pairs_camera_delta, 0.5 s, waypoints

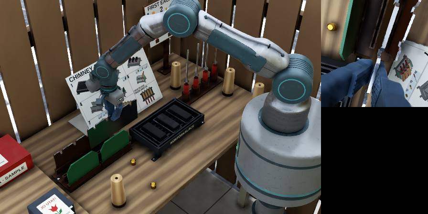R -193 40 1759, 2 76 65, -72 -43 54, 4. Base. Camera 1325, 0 -76 -65

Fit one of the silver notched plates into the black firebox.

position x=+159 y=-97 z=+87 rotation rx=-0.2 ry=+1.7 rz=-2.3 grip=-4 | base forward=+0 left=+0 turn_left=+0.0
